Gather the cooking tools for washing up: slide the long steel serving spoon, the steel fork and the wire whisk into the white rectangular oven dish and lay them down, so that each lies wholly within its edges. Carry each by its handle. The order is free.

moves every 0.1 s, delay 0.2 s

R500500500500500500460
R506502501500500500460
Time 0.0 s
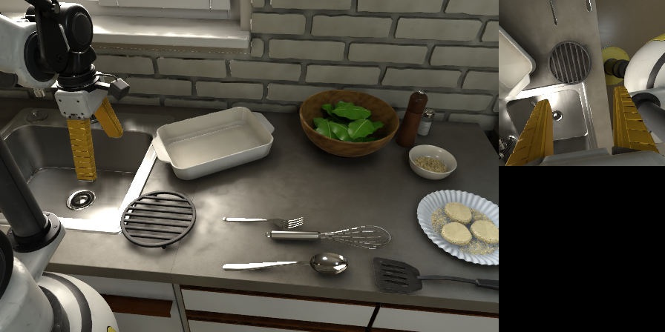C541 R428619394500600500491500400111e410498306

R516505501500500500460
R529509503
R540512504500500500460
R547515504500500499460
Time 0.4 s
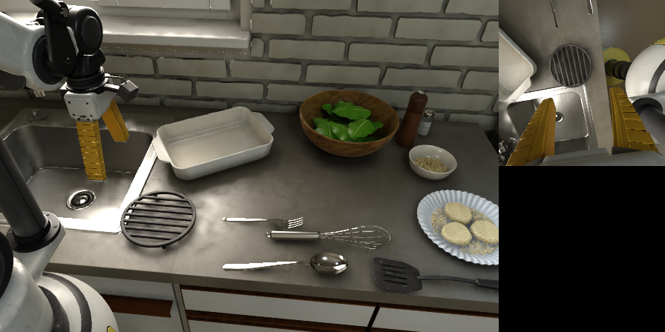C541 R434622395499600500491500400075e411497310

R549516504500500499460
R549517504500500499466
R548517504
R548519505
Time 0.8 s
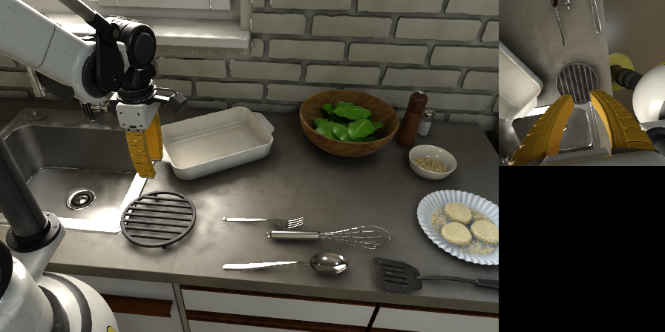C541 R455629397498600501491500400024e418499324

R548520505
R547521504
R546523504
R545525504
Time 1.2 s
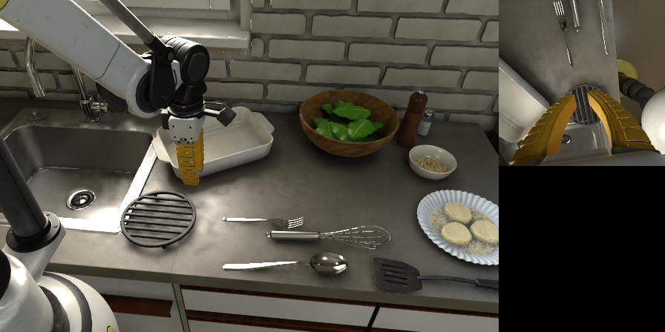C541 R476637399499600501491500400024e431503336

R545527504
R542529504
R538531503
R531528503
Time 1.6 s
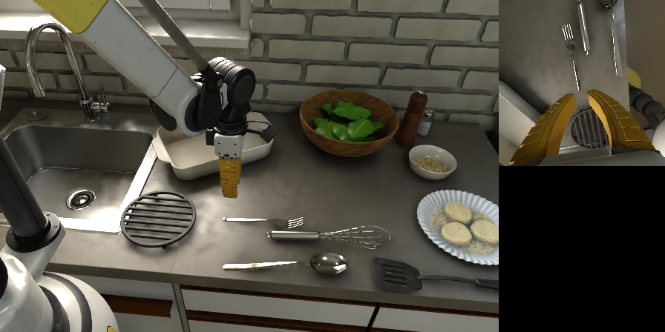C541 R495649401499600500491500400024e446512347

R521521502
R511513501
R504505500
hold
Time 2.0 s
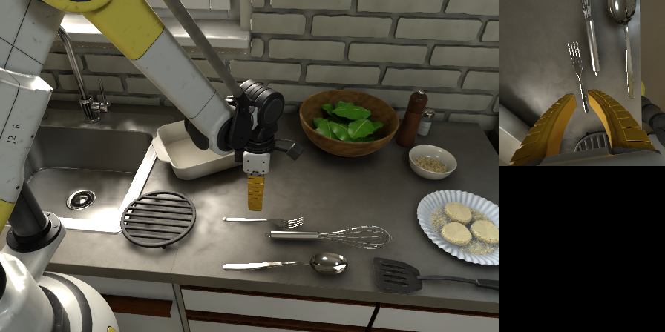C541 R505659402499600500491500400024e455520353

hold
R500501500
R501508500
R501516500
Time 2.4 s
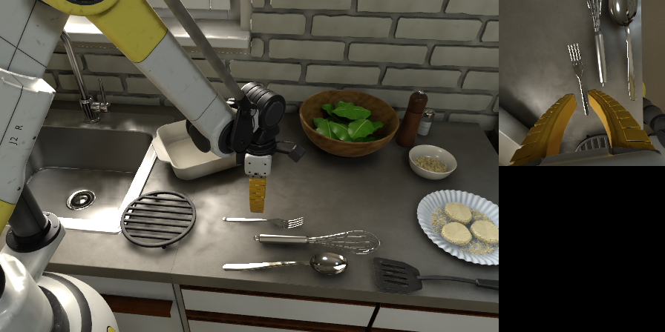C541 R505659402500600500491500400024e455520353

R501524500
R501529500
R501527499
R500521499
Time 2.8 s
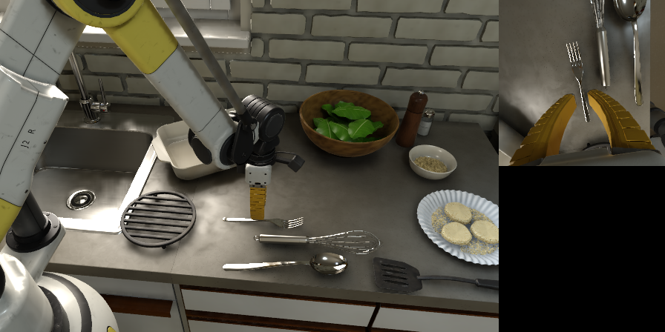C541 R505669402500600500491500400024e460527357

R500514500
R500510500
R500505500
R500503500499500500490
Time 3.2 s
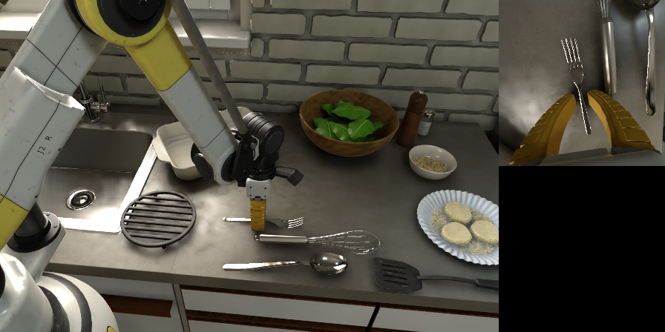C541 R505676401500600500491500400025e463532360

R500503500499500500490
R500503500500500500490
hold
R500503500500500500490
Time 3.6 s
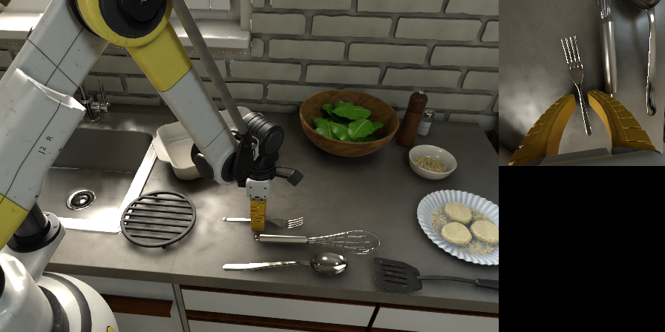C541 R505676401500600500491500400021e463532360

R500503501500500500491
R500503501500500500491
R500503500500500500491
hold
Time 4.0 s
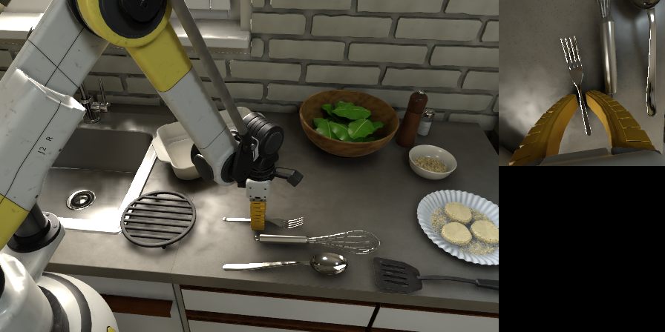C541 R505676401500600500491500400017e463532360

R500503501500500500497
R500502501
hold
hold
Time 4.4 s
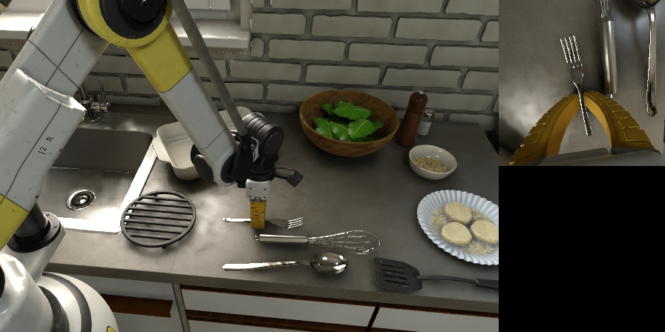C541 R505676401500600500491500400008e463532360

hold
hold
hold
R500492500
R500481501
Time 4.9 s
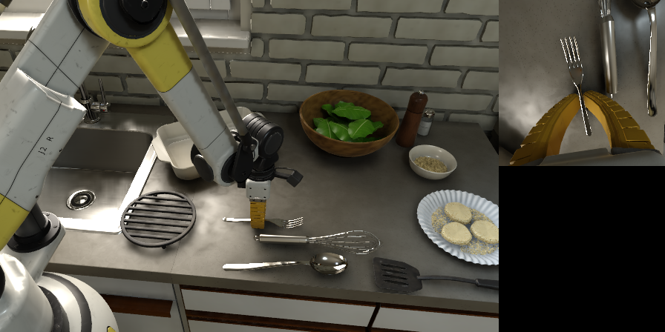C541 R505676401500600500491500400006e463532360

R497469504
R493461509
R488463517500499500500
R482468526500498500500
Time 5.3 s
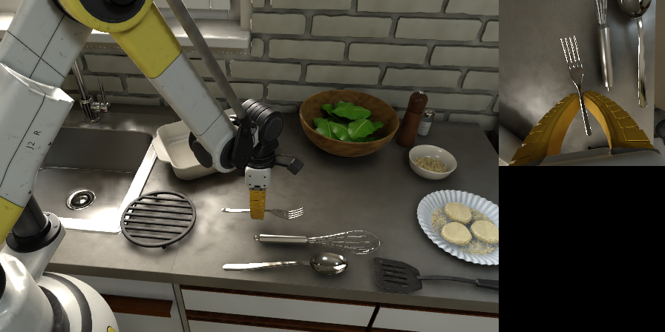C541 R504664403500600500491500400006e457524356

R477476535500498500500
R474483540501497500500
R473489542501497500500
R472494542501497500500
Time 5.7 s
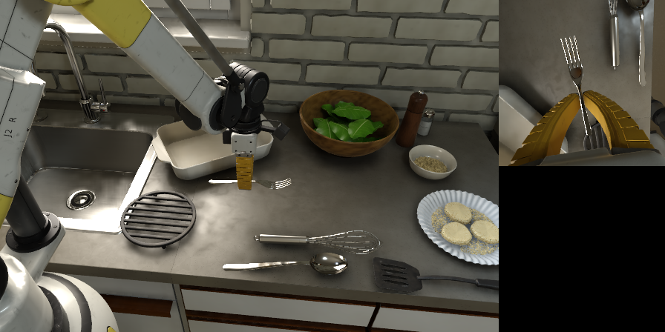C541 R495653417500600500494500400006e448519357

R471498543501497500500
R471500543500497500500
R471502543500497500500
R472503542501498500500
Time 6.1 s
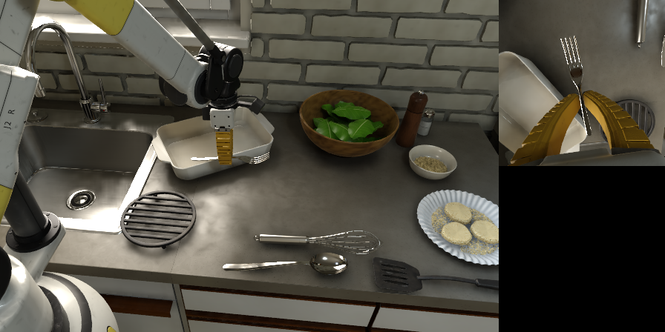C541 R482651436500600499499499400006e442522365

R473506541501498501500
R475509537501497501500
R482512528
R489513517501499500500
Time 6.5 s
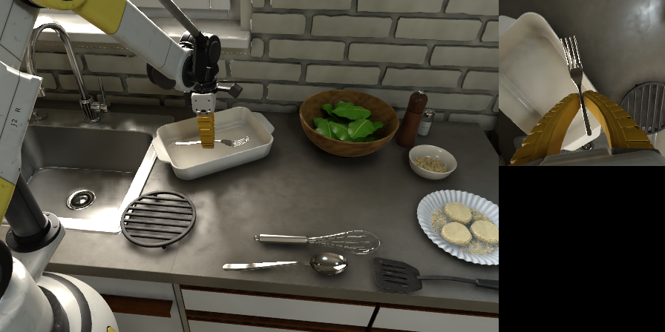C541 R470654453500600499502499400006e437528374

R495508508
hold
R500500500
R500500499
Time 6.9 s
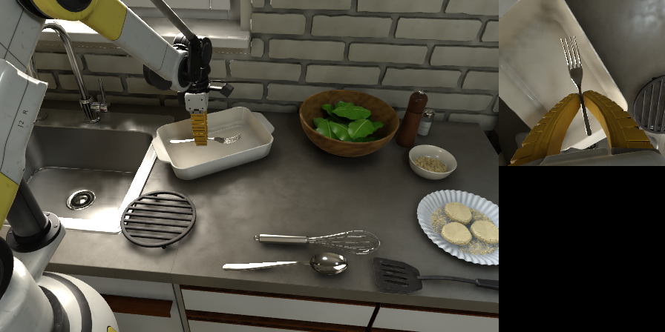C541 R467658458500600499503499400006e436532378

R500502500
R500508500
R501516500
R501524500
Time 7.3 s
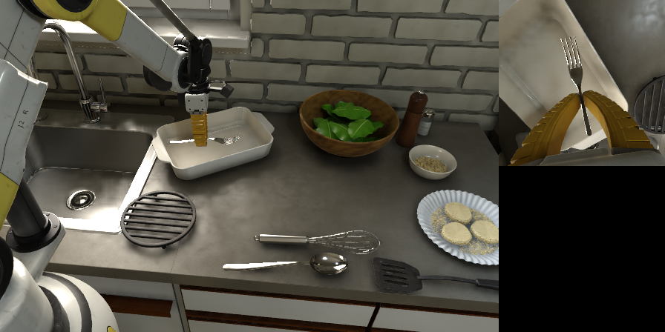C541 R467659458500600500503500400006e437532378

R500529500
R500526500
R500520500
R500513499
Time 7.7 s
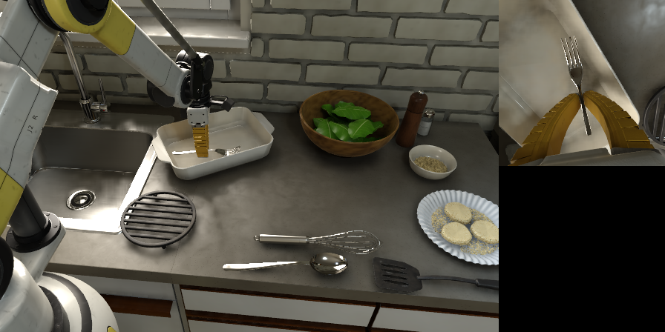C541 R467670458500600500503500400006e439539383

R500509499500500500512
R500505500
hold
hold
